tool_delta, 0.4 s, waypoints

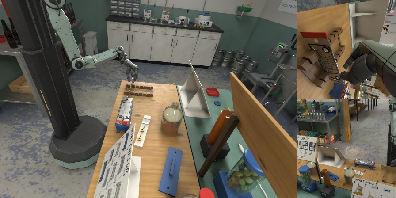R -79 650 1088, -3 67 -74, 100 3 -1, 3, tips 19 40 149, 21 72 151, 8 52 89, -13 48 80. Base. Camera 757, 6 61 79, 100 -9 0

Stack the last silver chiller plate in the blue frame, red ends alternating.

R508498495498501503499t500500500i500500500m500499499r500500500 B500500500
